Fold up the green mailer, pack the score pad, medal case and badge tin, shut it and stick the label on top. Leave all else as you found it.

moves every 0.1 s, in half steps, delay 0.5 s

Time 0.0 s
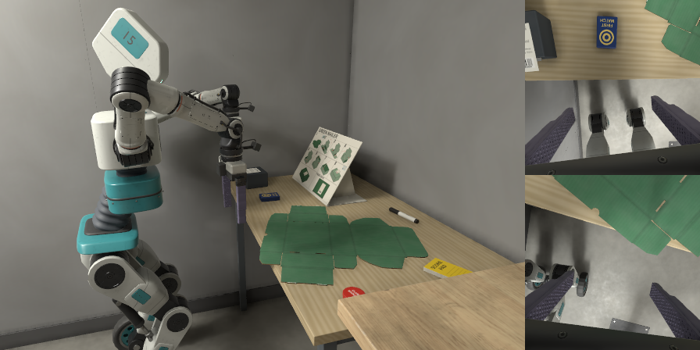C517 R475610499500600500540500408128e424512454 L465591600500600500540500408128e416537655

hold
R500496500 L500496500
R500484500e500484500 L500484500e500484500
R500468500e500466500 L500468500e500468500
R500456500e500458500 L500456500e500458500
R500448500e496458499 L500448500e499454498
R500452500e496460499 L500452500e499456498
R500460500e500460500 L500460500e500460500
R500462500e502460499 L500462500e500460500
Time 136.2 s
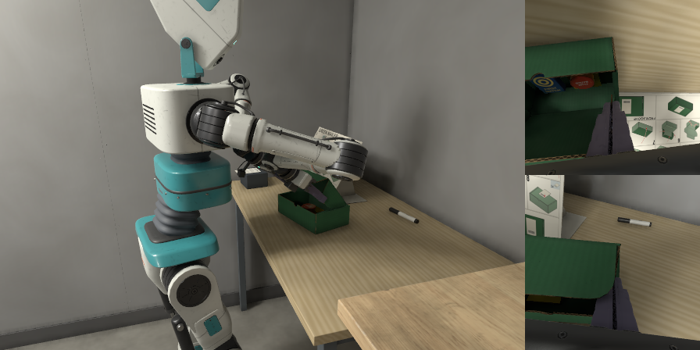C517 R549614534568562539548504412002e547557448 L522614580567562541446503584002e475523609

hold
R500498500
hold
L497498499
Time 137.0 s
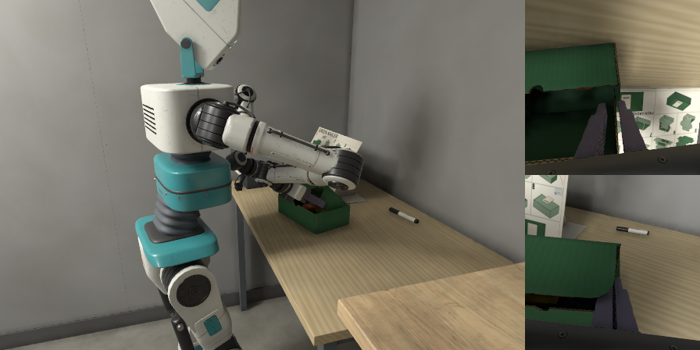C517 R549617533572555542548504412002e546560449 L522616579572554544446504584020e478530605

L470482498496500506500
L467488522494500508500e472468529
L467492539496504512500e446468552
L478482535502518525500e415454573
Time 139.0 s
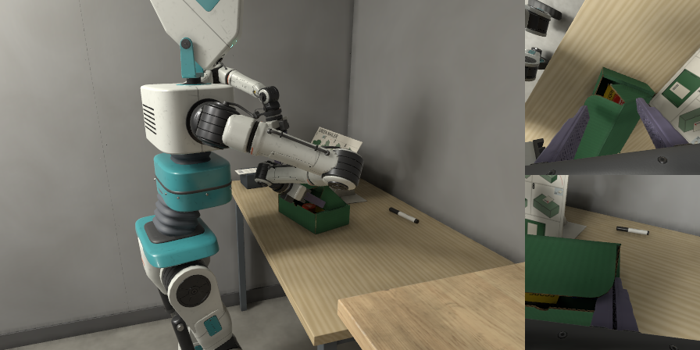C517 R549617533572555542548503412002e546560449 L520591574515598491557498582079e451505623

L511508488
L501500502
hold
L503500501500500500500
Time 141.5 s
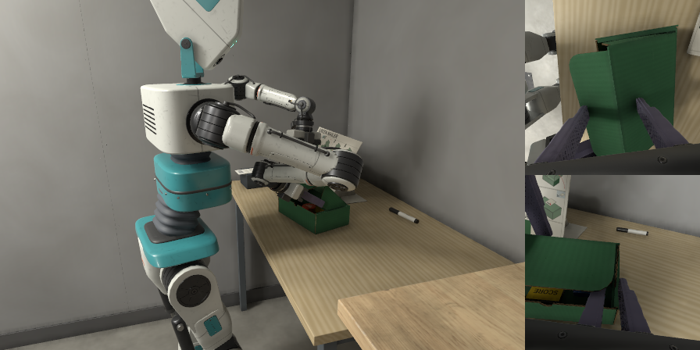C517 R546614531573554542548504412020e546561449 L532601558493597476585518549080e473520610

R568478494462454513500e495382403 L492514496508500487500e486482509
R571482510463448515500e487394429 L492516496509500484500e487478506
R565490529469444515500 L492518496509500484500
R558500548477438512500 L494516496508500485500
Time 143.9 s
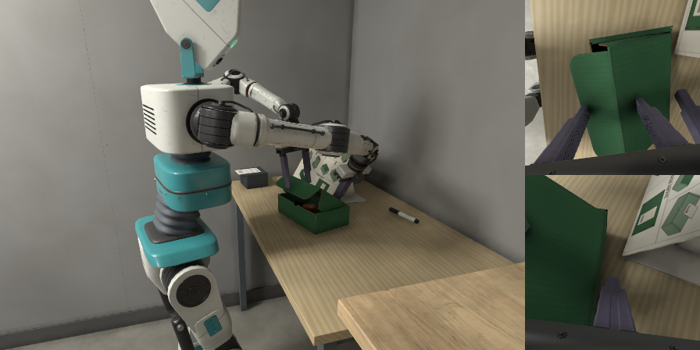C517 R566627572474585546587500550000e544550481 L530607557513598487586495550079e469514612

L500500500501500497497
R501500497500498500500 L501504497505500490500
R499500498 L503508497512498479492
L506510498516498473500
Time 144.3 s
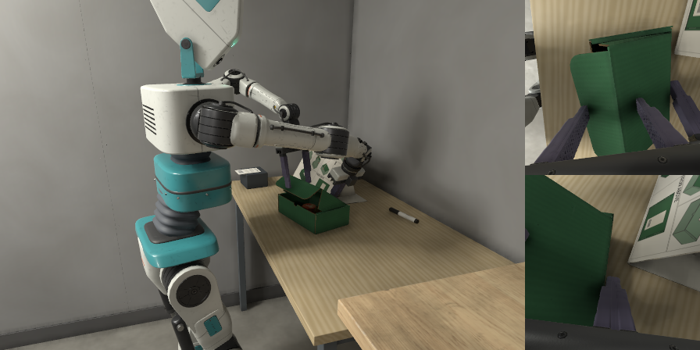C517 R563628572474585546587500550000e545550479 L530607557513598487586495550079e469514612

L505510503519500468489
L508508506520500466500
R500500500 L508508506522500465493
L511508507520500466500
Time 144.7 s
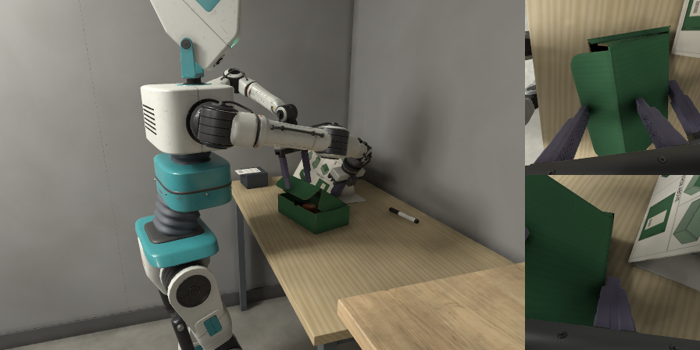C517 R563628572473585546586500550000e545550479 L530607556518598490586489550079e469513612

L512506504518500466497
L513504506516500471500
L512504504513500477497e522520484
hold
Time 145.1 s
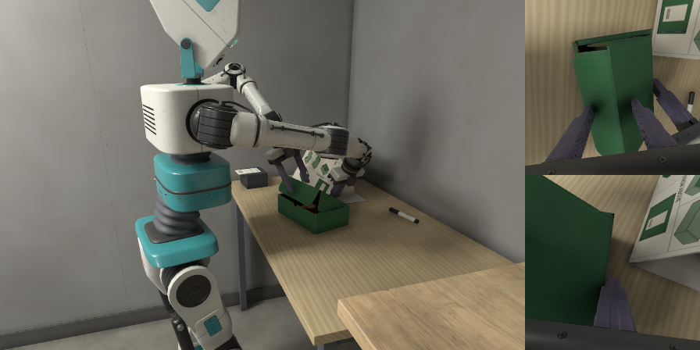C517 R563628572473585546586500550000e545550479 L531609557544589507578458546056e471508608

L505504503503498495496
L503508503503498495500
L498514501504500494497
L498518501
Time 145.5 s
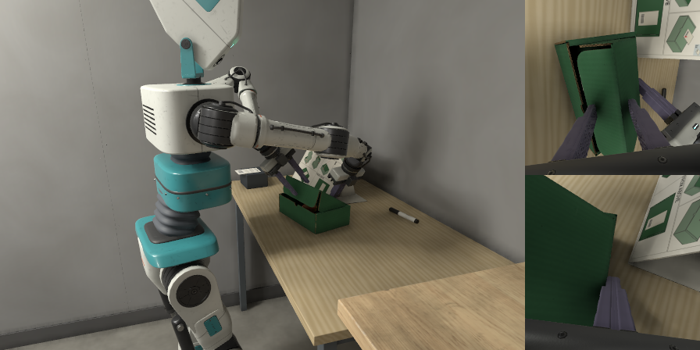C517 R563628572473585546586500550000e545550479 L533610558561578515568439540051e474512606

L498518501499500503500
L498518501
L498516501
L501512502
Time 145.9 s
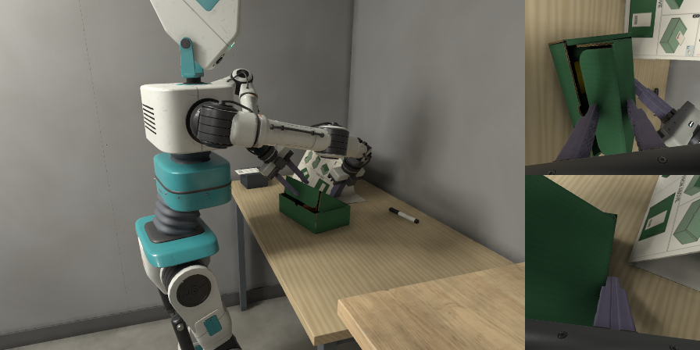C517 R563628572474585546586500550000e545550479 L533611558566573518564433538045e477515603

hold
L503504503
hold
L503504503497500505503
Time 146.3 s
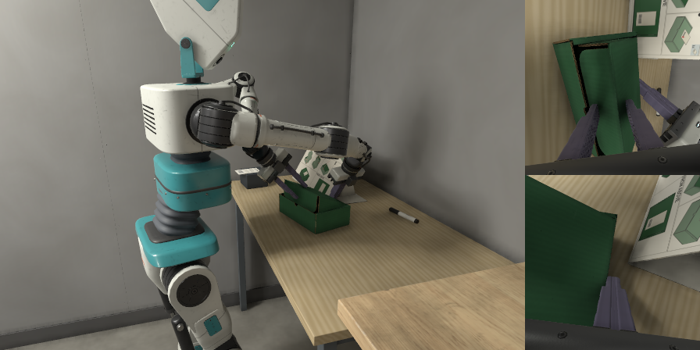C517 R563628572474585546586500550000e545550479 L532614557565574518564434538045e478518603

L502506506490502520500
L502508506480502536506
L499508503475502544500e472454516
L494504496472502548505e479462507
L491504492473500545500
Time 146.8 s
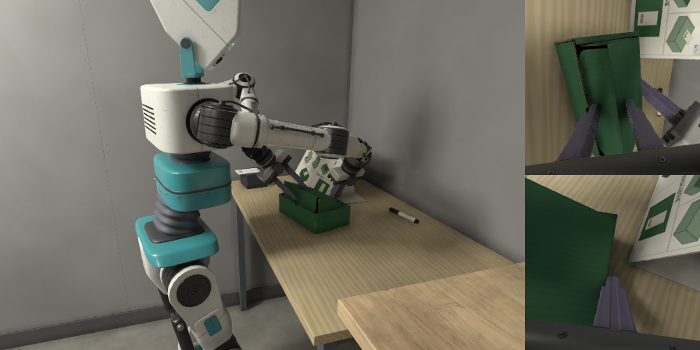C517 R563628572474585546586500550000e545550479 L532615557565574518565434538045e478518603

L490508491475500540500
L490514491480500534500
L493516492484500527500
L494518496489500518500
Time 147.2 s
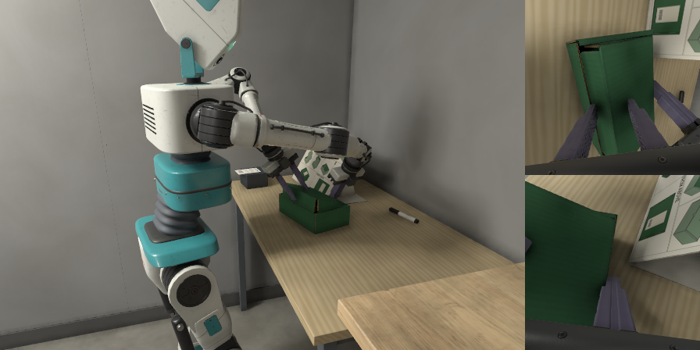C517 R563628572473585546586500550000e545550479 L531616557542590505580460545056e472510607

L497520497493500511503
L497522497
L497520497
L499516498
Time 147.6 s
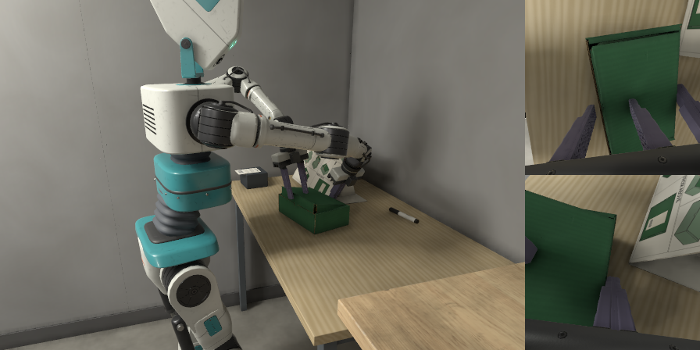C517 R563628572473585546586500550000e545550479 L530618556516598489587491549056e472515609

L500512500
L500508500
hold
hold
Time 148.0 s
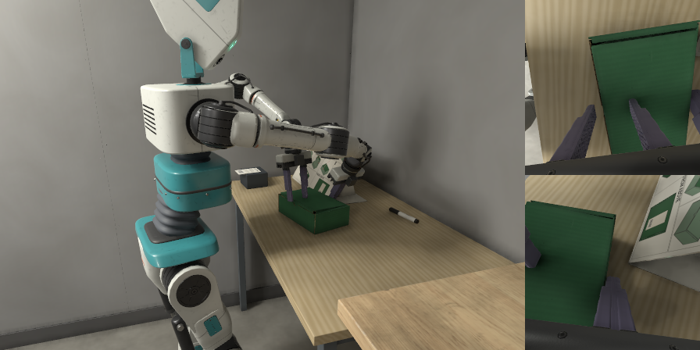C517 R563628572473585546586500550000e545550479 L529621555509598485587500550059e473519609

R516482497 L497484499
R529462492499500498500 L495466504499500503469
R533438480496500493500 L486456528500500500500
R530426464489502487500e520438466 L469460553
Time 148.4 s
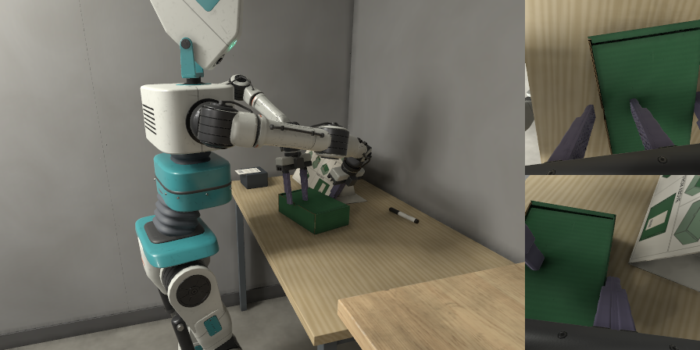C517 R563628572473585546586500550000e545550479 L529623555509598485587499550059e474520609

R523432454489502485500e521432457 L450478576508500493500
R516450446490502489500 L440498590515500487500
R507468428490502489500 L438514593518502485500e415508560
R502478411487502485500 L445526594518502485500e413544561
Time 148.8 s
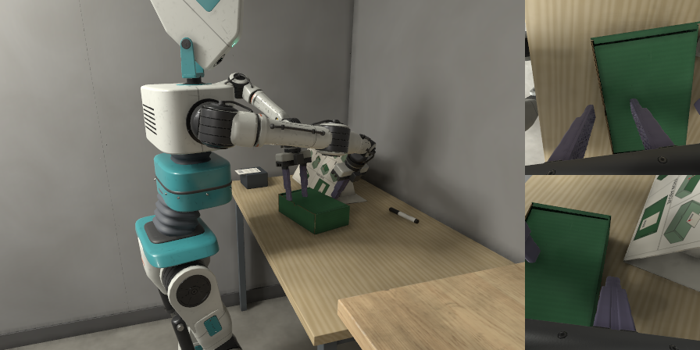C517 R567623571474585545586500550000e545548479 L528618556509598485587500550059e473518610

R500484399486502484500 L462536595520500485500e419556553
R498486395487502485500 L481540595521500482500e432560538
R498488393487502485500 L515542594525500479500e457556523
R498490401487502485500 L540536594527500478500
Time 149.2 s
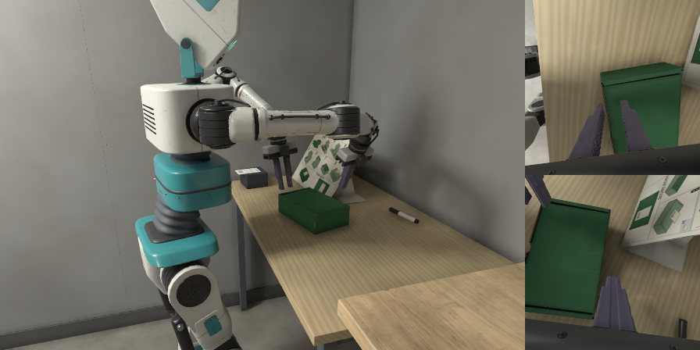C517 R572609557486591538587494549000e550533465 L515615576518598494587487548028e454513624

R499494439491502492500 L537522578523500482500
L517508562518500484500e472526510
L488498563518500484500e440530516
R499502503 L461492572518500484500e413526517
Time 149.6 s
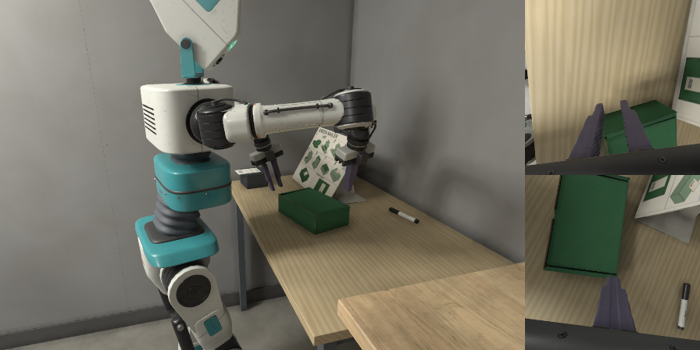C517 R571605535498596529587487548000e550523446 L512624597531595509584468545028e438526633

Re501504502 L435484570516500486500e382524512
L417482566513500487500e363522500
L410480564513500487500e354514486
L405482562511500490500e353508469
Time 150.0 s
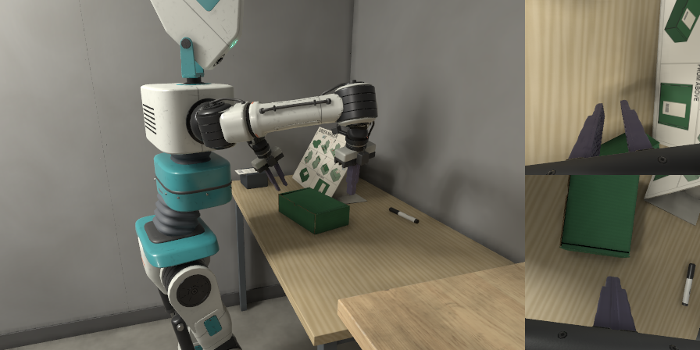C517 R571604527502597526587486547000e549521440 L515627613543587523578451539028e431532635

L404482560510500492500
L403482558510498492500
L401484558510498492500
L401486558510500492500e383492417
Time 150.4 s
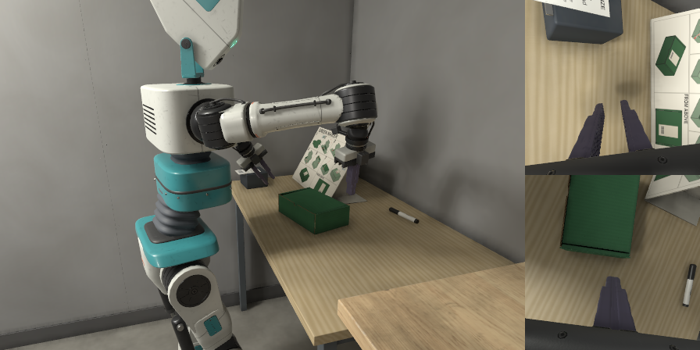C517 R571604527502597525587486548000e549522440 L501623626551580531573441533028e410535636

L405492562508500493500e404488421
L413496561e432482434
L436502549502498499500
L467506532
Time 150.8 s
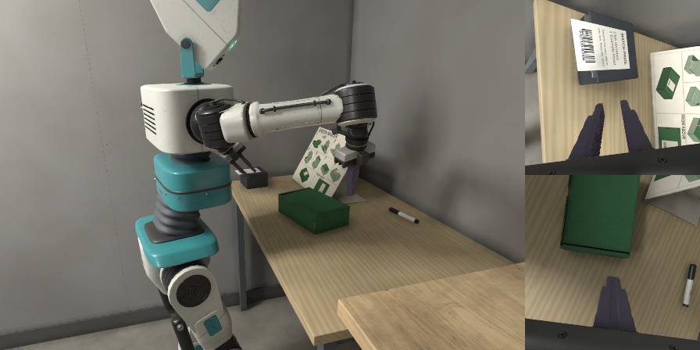C517 R571604527502597525587486548000e549522440 L480619639556574537569433528028e379536627

L488512521
L499512515500500500500e503512503
L501508510e501512502
Le501504502
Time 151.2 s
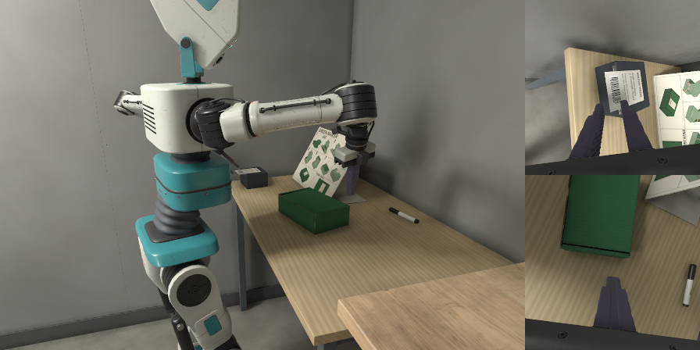C517 R571604527502597525587486548000e549522440 L460618652559570540566429525028e358533610

hold
hold
hold
hold
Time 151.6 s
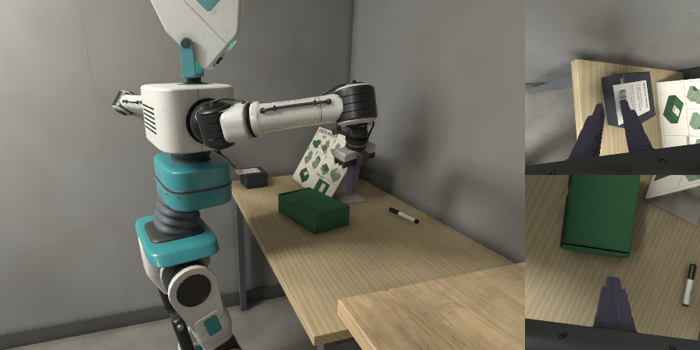C517 R571605527502597525587486548000e549522440 L457620656559570541566429525028e357533609

L518508502
L536514507
L537512511
L530504509
L522500508
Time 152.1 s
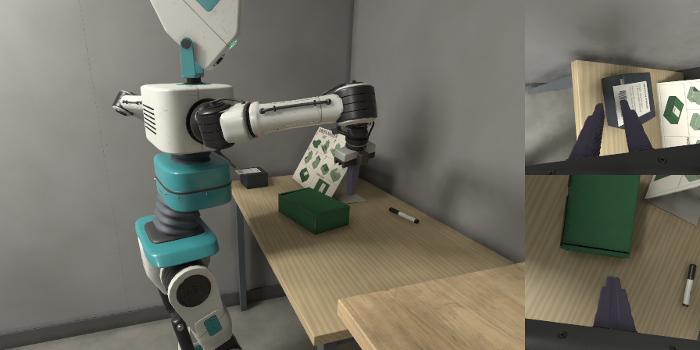C517 R571604527502597525587486548000e549522440 L457620656559570541566429525028e357533609

L516498505500500500492
L509494503
L505486503500500500485
L503482501
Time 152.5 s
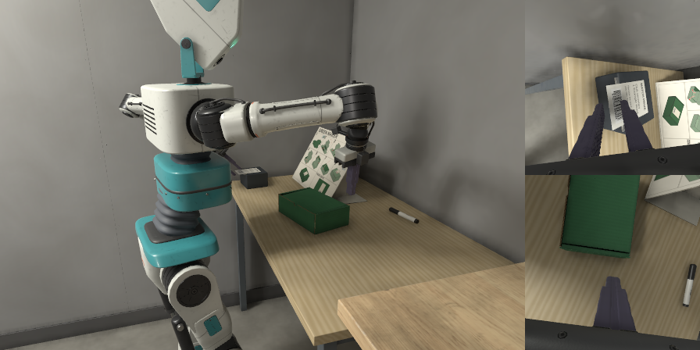C517 R571605527502597525587486548000e549522440 L464622658559570541566429525028e362536615

L508480504501502497483
L503494501
L500500500
L500492500
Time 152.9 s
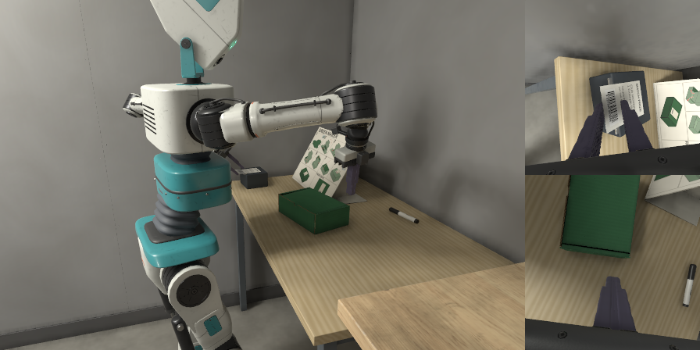C517 R571604527502597525587486548000e549522440 L466621659558570541567430526017e364536616

L500486500
L500490500
hold
hold
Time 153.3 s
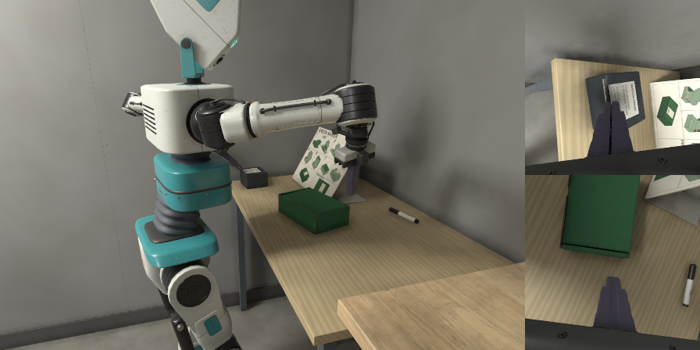C517 R571604527502597525587486548000e549522440 L467618659559570540566429525000e363535616

L498486501
L497472499
L497462497
L497454499
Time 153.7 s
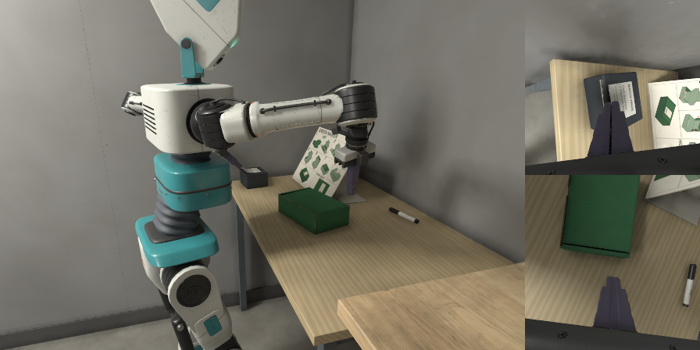C517 R571605527502597525587486548000e549522440 L467617659559570540566429525000e363534615

L497448499
L497444499
L503454495
L515466489
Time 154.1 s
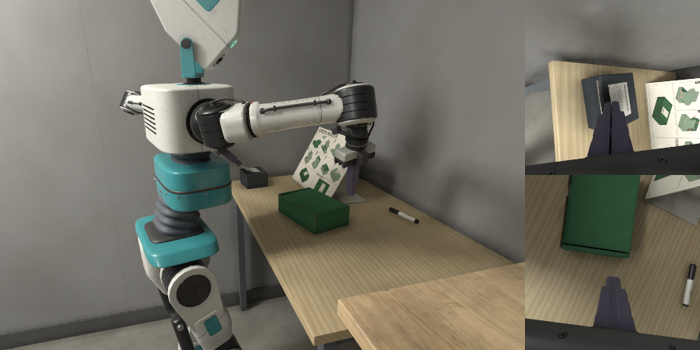C517 R571604527502597525587486548000e549522440 L467611659559569540566429525000e361532614

L545470466496498501500
L573468442494498502500
L588474428497498503500
L591482425497498503500
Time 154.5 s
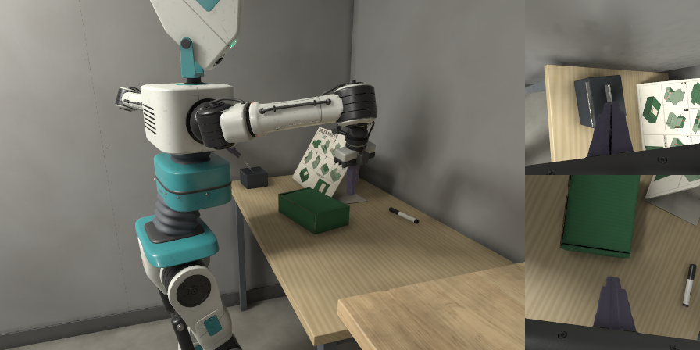C517 R571604527502597525587486548000e549522440 L466601659559570540566429525000e359529611

L593486424497498503500
L592490423497498503500
L591492421497498505500
L590494421498498507500e656504543
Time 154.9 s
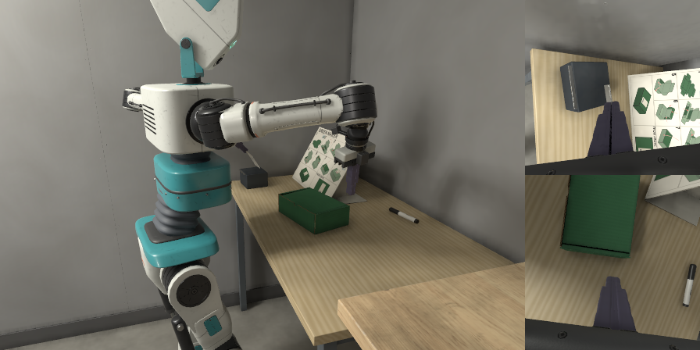C517 R571604527502597525587486548000e549522440 L480594647558572539567431527000e367531619

Re499492504 L590494421499498509500
L589494419501498508500
L585498414501498508500
L585498412503500509500
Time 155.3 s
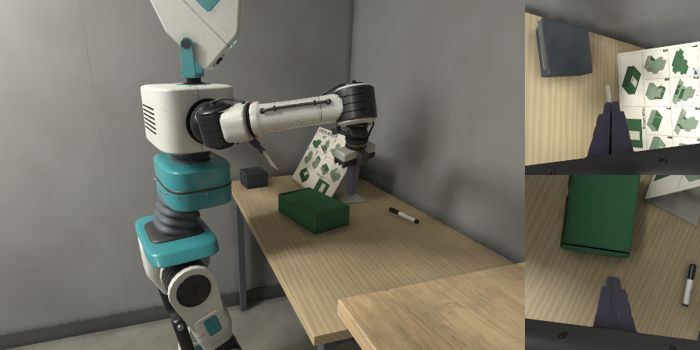C517 R571604527502597525587486548000e549522440 L500591630555574538569434530000e395536633

L582494411505500509500
L571494409505498509500
L548494416506498504500
L522492427508498497500
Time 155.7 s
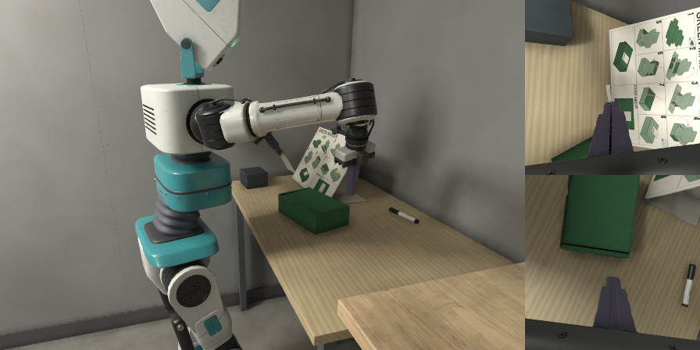C517 R571604527502597525587486548000e549521440 L520590612549578540572439532000e430535635

L492494433512498485500
L475500430516496473500e551484457
L483510424517496463500e568470433
L503520415515496457500e586472399
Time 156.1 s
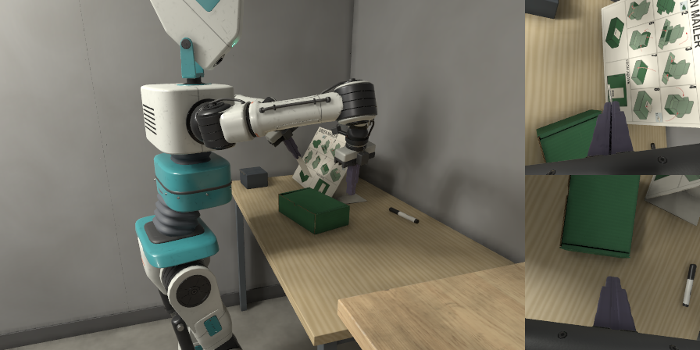C517 R571605527502597525587486548000e549521440 L534589593543579544576442531000e459534623

L522534408513496456500e593482369
L536542412509496459500e583494352
L531540437504498473500e552502383
L518532465500500487500e524502433
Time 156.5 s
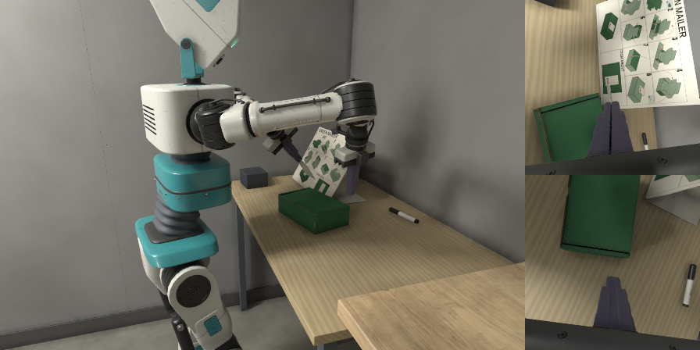C517 R571604527502597525587486548000e549521440 L532589578555564553562426525000e473531612

L506518487e508500474
Le502494493
hold
hold
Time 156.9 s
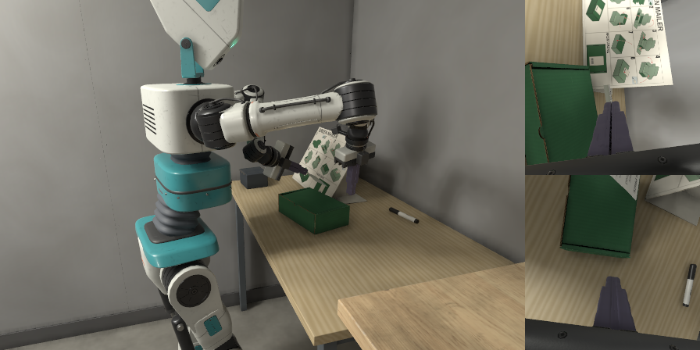C517 R571604527502597525587486548000e549521440 L537596561568543559539410520000e487529589

L499520498
L499536498
L500536500
L497528499
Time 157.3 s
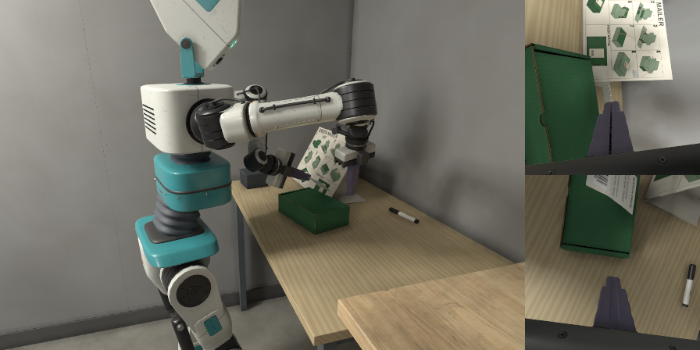C517 R571604527502597525587486548000e549521440 L539600558570541559536409520000e491529580

L492526496
L489526493
L489528493
L487530494
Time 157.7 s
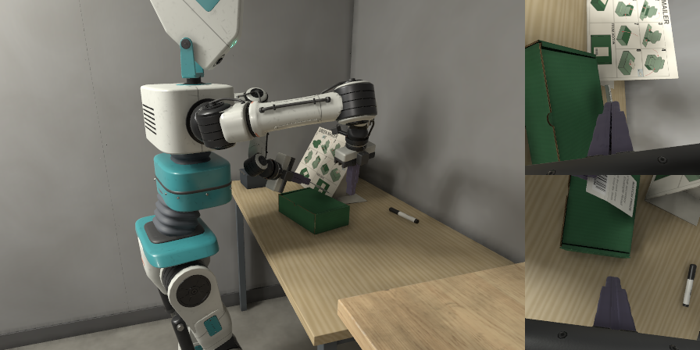C517 R571605527502597525587486548000e549521440 L539605558569541559537409520000e491531579

L489530493
L492530494
L495524497
L496518499498498501513
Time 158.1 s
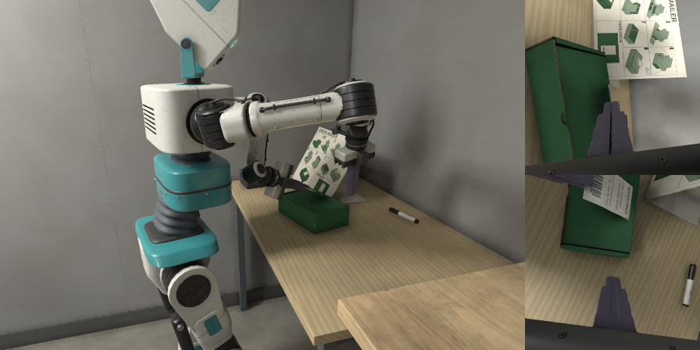C517 R571604527502597525587486548000e549521440 L537611557569541559537409520000e492537577

L497510499
L499504498500500500500
hold
hold
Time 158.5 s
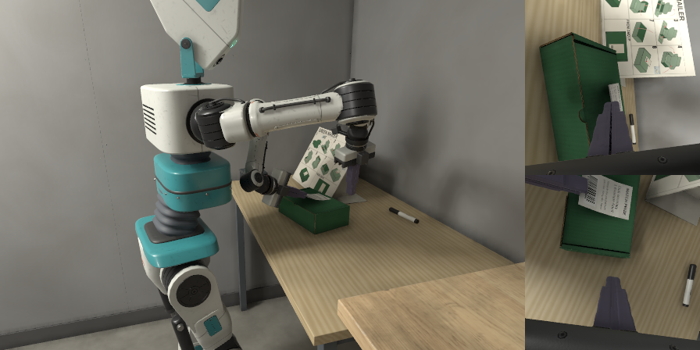C517 R571604527502597525587486548000e549521440 L535618556569541559537409520000e492542574

hold
L497498499
L490498495
L482498489
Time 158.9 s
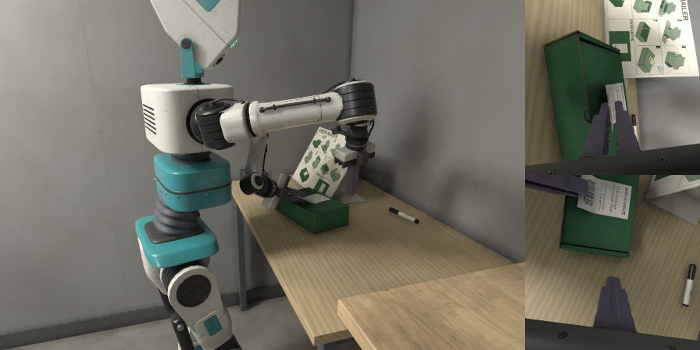C517 R571604527502597525587486548000e549521440 L535619556569541559536409521013e492543574

L474496486
L474490486
L484492491
hold
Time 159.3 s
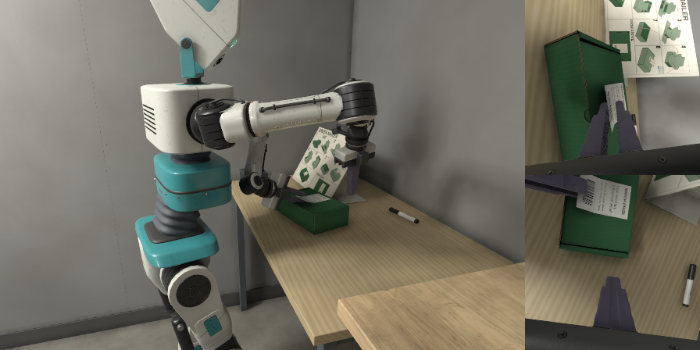C517 R571604527502597525587486548000e549521440 L534618556569541559536409521013e492543574

hold
hold
R477506544492500501500 L481466525499500504527
R455514587484500503500 L464430550498502511500e496412556
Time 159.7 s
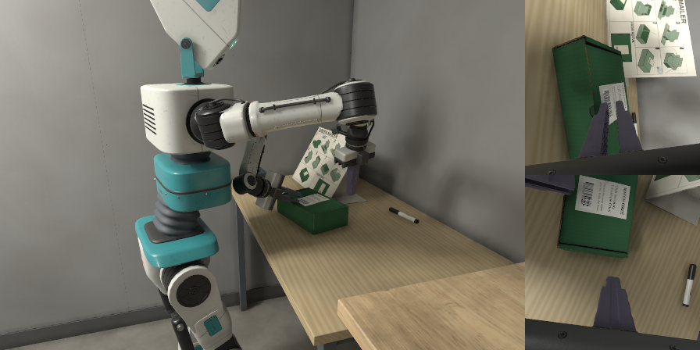C517 R571604527502597525587486548000e549521440 L529617553569541559537409521013e492544572

R443516608482500504500 L459418560492506526500e479362570
R444516603484500501500 L458418552491510541500e454346583
R447514600484500501500 L457420542489512548500e424360606
R448516596486500503500 L455422541487514549500e398390617
R460520575491500503500 L448426541484516547500
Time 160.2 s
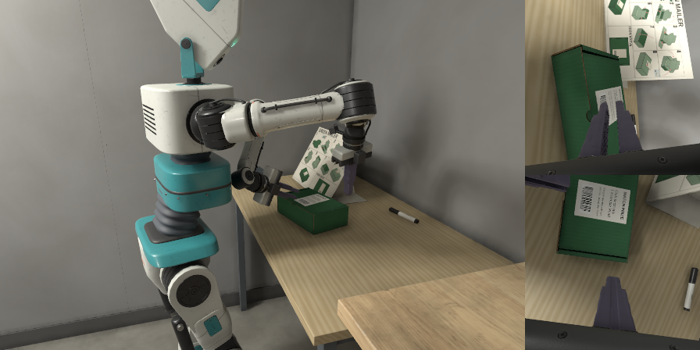C517 R567606536500598520587490548000e550520452 L525610558568545558540411521013e491535578

R475526546494500502500 L441428539482518548500
R489544523 L432430538482520546500
R495562510 L425434540481522542500
R499558504 L419438542477522539500
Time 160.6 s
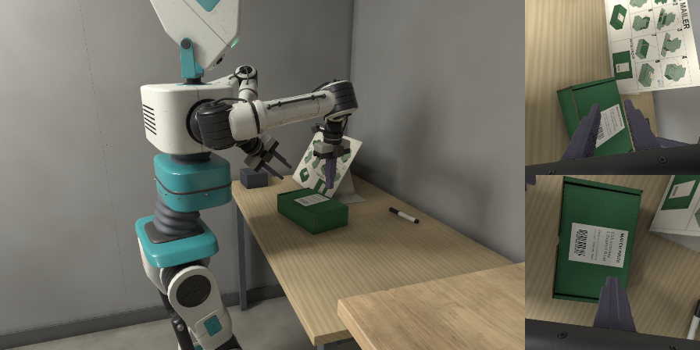C517 R556609556498600508587497549000e547522475 L517594567556567549565428523040e482511594

R501538502 L417440543477522537500
R500520500 L413442544477524537500
L414446546476524535500
R500504500 L419450546479520530500
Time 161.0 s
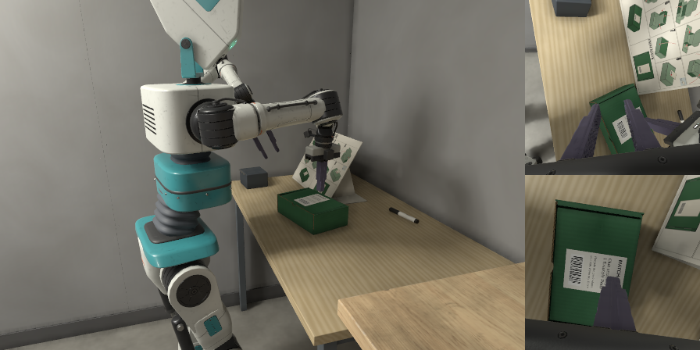C517 R551617565497600504587501549000e541528491 L503579576535588532589458519040e453498617

R494494496 L427456541484516522500
R468488481e510470480 L455474524492510513500
R442490467 L484492508
R458506474
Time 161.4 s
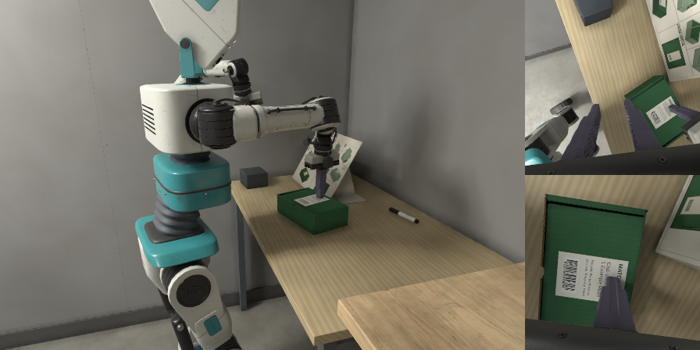C517 R551623565498600505587500549000e541533492 L482564586511599508599489505040e420505631

R486522490500500500500 L501500502
R500522500 Le497492499
hold
R500504500
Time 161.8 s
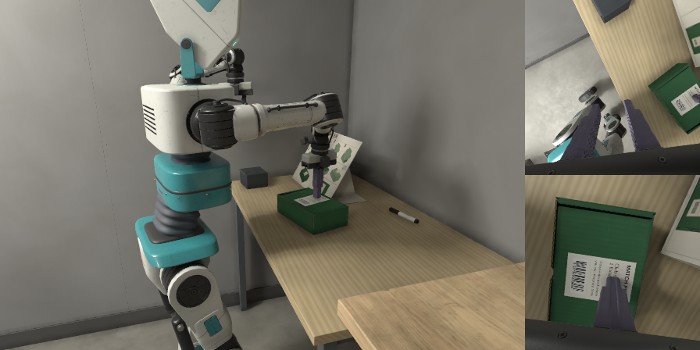C517 R544621562497600504587500549000e543528488 L472558591501600500600499497040e411509632

R495494497
R466488482
R443488469
R458506476
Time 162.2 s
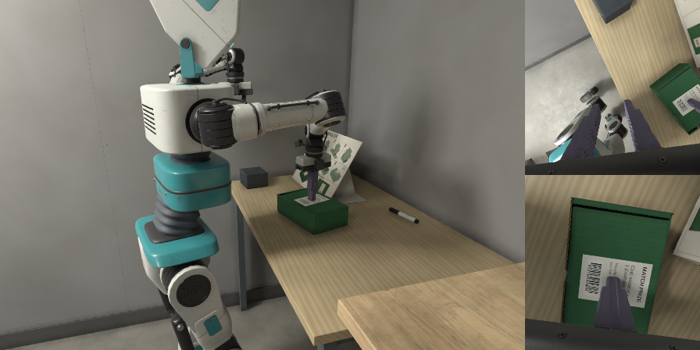C517 R543623560498600504587500549000e543529487 L472558591501600500600499497040e411508632

R487522492e499506504
R499522498e499506503
hold
R500502500
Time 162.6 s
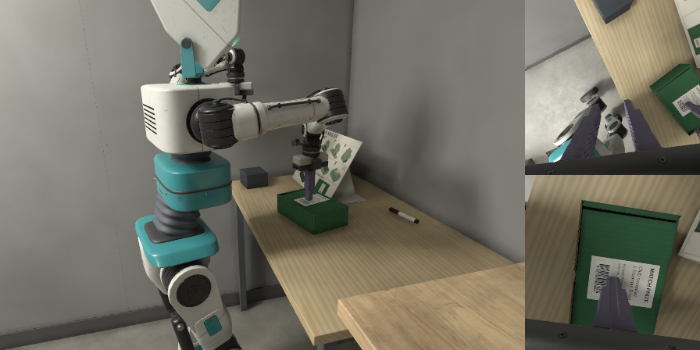C517 R536621557498600504587500549000e544526484 L472558592500600500600500498040e411508632

R500486500
R503452501504500501500
R504422501508500499540e505454471
R511428494508500497500
